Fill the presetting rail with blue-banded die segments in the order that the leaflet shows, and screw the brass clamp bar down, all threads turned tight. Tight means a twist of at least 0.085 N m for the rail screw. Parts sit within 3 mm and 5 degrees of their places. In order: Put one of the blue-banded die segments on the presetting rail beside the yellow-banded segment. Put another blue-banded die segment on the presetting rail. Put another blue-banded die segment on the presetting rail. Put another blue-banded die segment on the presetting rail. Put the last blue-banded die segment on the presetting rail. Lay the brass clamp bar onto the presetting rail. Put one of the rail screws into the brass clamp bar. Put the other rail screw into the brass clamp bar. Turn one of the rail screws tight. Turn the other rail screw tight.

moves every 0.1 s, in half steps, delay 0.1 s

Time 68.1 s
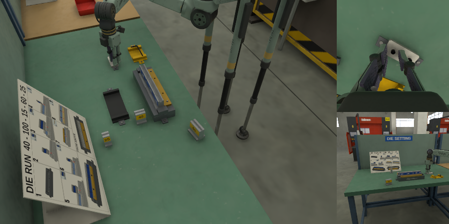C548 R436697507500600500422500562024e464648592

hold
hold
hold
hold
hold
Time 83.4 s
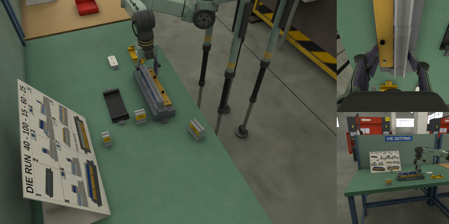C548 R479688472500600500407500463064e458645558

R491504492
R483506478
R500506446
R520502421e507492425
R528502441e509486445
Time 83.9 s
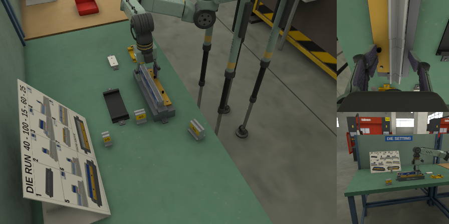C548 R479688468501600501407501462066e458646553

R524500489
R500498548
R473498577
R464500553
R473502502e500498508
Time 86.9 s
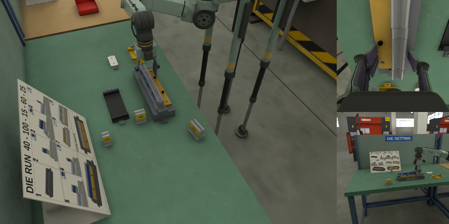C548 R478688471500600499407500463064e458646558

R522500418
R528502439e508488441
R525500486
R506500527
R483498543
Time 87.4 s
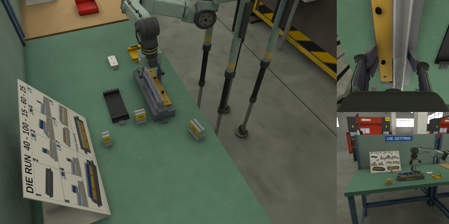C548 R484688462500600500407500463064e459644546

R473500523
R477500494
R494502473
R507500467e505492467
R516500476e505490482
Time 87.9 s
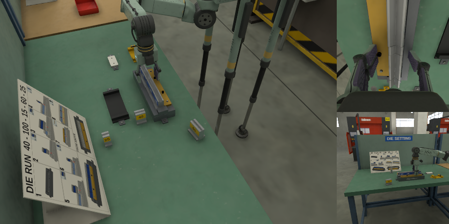C548 R480689464501600501407501462066e458646550

R515500500
R505500524
R490498530
R479500515
R481500491
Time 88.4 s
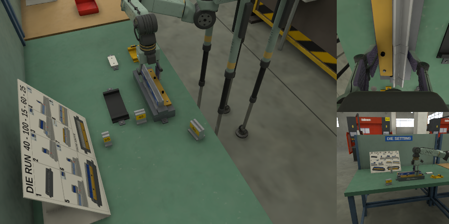C548 R481688466500600500407500463064e458645551

R494500473
R504500465
R505500467
R496502480
hold
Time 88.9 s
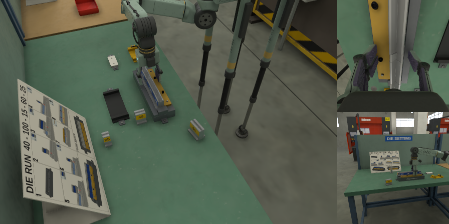C548 R482688461501600501407501463065e459646547

hold
R503500503e501490510
R511500516
R504502528
R488500531
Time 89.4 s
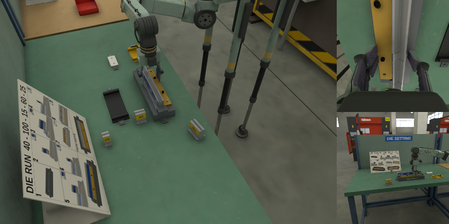C548 R483688463500600500407500463064e459644548

R479500515
R481500491
R496500472
R504500465
R506498465
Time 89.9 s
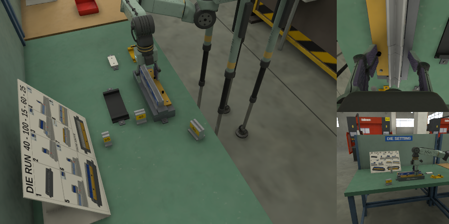C548 R480689465500600502407501462065e458646550

hold
R505498469
hold
R508498471
R517498478
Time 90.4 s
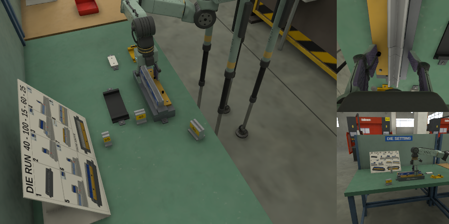C548 R480689465500600504408501460065e459645547

R528500481e501494504
R538500459
R541498429
R528500427
R517500439
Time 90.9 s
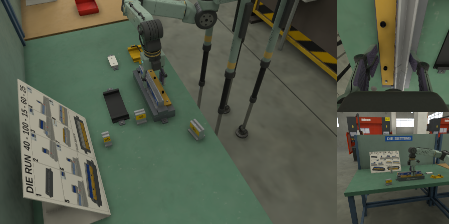C548 R487688455500600501408500462064e460644541

R501500456e510498464
R490500466e508496477
R500500446e516496456
R520498421e527498429
R528498439e522496448
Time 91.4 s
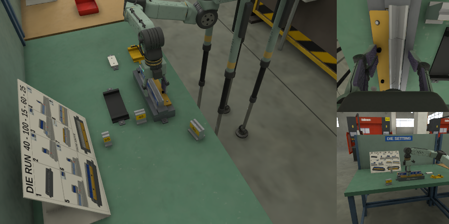C548 R489689442501600502407501462065e464644529

R525496484
R499498546
R472498579e468502583
R464500553e480502558
R475502501e498502507
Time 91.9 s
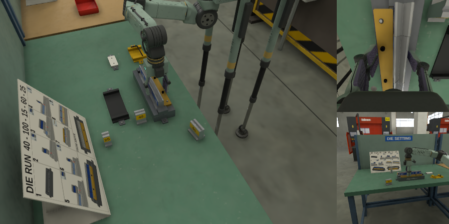C548 R490688446500600500407500463064e463643531

R500502450e515500454
R520500419e528498425
R525500444e521496446
R528498481e505496490
R499500546e482498545
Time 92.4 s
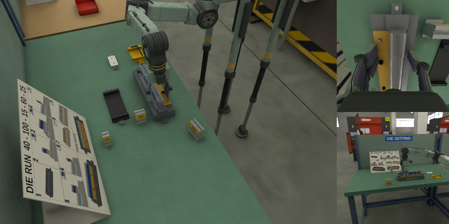C548 R492689437500600501407500463064e467643522

R473498579e471502578
R464500553
R474502504
R500502450
R520500421
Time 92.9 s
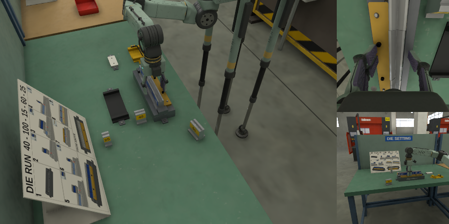C548 R488688446501600500407501462066e462644533

R526500440e523492445
R523502487
R499502546
R473500579
R464500553e480502558
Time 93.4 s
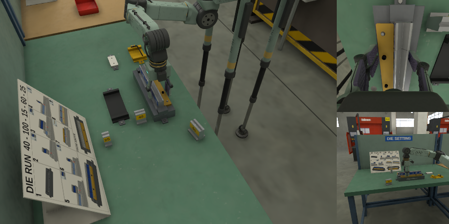C548 R491688444500600500407500463064e465643526

R475500501e498496509
R502500449e517496453
R520500419e528498425
R525500443
R525500486
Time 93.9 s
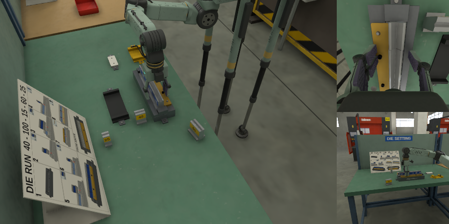C548 R491688438501600500407501462065e465644525

R499500546
R473498579e473498577
R464500553e482498558
R474500504e498500507
R502500449
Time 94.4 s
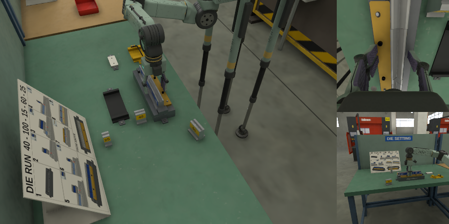C548 R487688448500600499407500463064e462643533

R522500418
R526502440
R523502487
R504500528e491494526
R483498543
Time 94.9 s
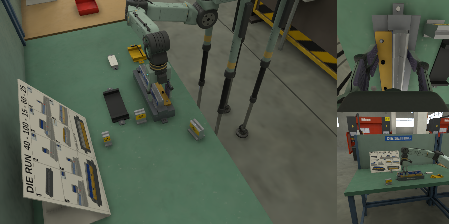C548 R493689438500600500407500463064e466644522

R474500524
R478502496
R494500473
R506500465
R515500475
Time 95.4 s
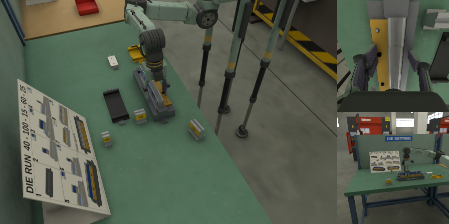C548 R490688441501600501407501462066e465644526

R515502502
R504500526e493492525
R488498531
R479500513
R483502491
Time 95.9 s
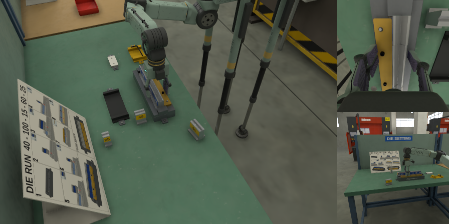C548 R490688443500600500407500463064e464643528

R494500475
R506500465
R508500464
hold
hold
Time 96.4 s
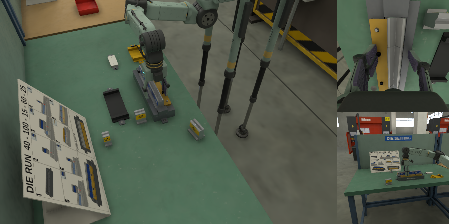C548 R490689441501600503408502461066e466644524

hold
R493498498
R502500506
R509500516
R502500527e491492526
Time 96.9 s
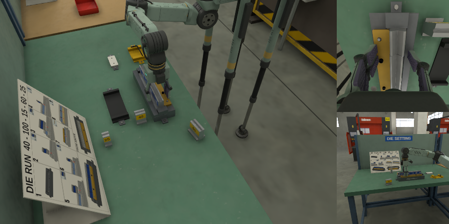C548 R491689439500600500407500463064e466644523

R490498530
R481500514
R481502493
R494500473
R504500465
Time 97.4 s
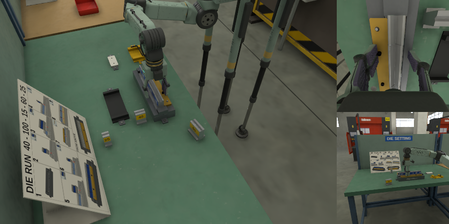C548 R489689442500600500407501463065e464644528

R503500468
R496500478
hold
hold
R502500506
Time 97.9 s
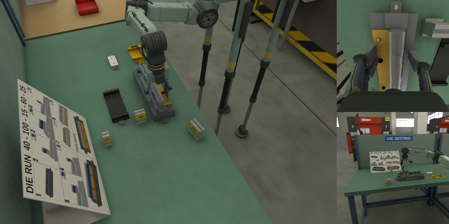C548 R491688438501600501407502463065e466644522

R511500516
R504500526e492492528
R490500530
R479500515
R481500493
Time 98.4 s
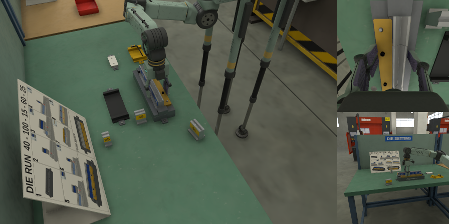C548 R490688443500600500407500463064e464643528

R494500473
R504500465
R506500465
hold
hold
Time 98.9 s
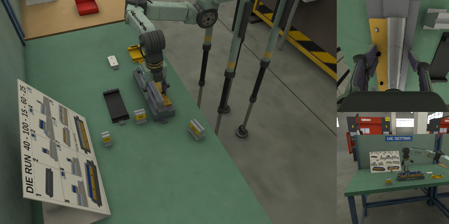C548 R489689441500600504408501461066e466644524

hold
R517498478
R527494486
R527476486e504484505
R523454485491510498460e509472502
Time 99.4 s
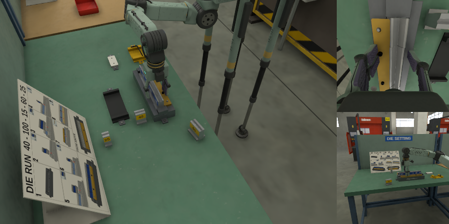C548 R491688441499600502408500461063e465644524

R513438502496520499460e510464505
R513436515498534499460
R520454523499550498460
R525480528500560500463
R523500527500562500500e501476525
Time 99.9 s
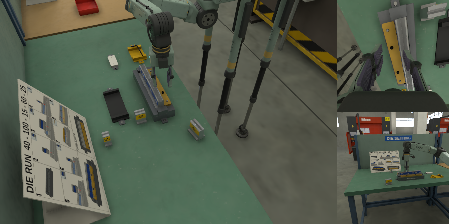C548 R496674443500600500401500490039e468635526

R518516524500556500500e499482523
R505536511499534498500e494502514
R492550500499512498500
R486548496
R491534497
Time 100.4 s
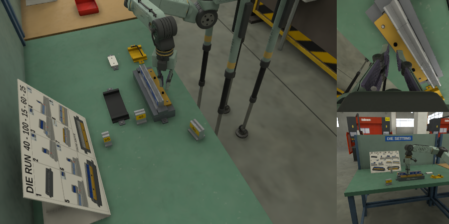C548 R498682447500600499403500523015e467634531

R496518499
R498504499500500500500
hold
hold
R500508500
